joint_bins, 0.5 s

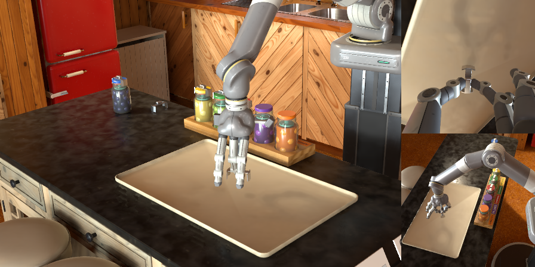R joints 20 57 15 78 -31 55 -32, 703 -123 91, 1 0 -100, 96 29 1, 8, tips 0 -17 175, 30 99 175, 0 14 177, -30 99 174. Torso joints 921. Base. Camera 1980 683 816, -75 -55 -38, -57 82 -5

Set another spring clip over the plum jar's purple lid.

138 84 127 166 136 135 134 0 128 128 128 128 128 128 128 128 128 128 125 130 128 128 128 128
